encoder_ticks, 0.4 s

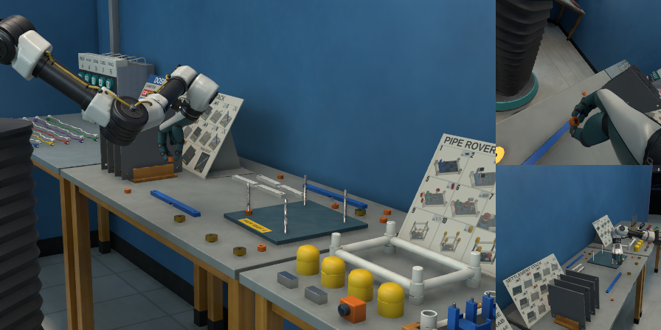R joints 18 50 92 87 -98 -70, 416 -396 159, 0 0 -100, 16 99 0, 13, tips 14 32 124, 24 61 126, 6 59 125, -10 43 56, -22 42 51. Torso joints 397. Base. Camera -1447 -1433 615, 90 38 -22, 39 -92 0
2252,2612,3093,3034,930,1248,13,14,32,124,24,61,126,6,59,125,-10,43,56,-22,42,51,397,0,0,2048

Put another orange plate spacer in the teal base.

2255,2613,3081,3035,929,1240,0,16,43,121,23,54,123,6,55,123,-10,43,56,-21,41,51,397,3,-19,2034
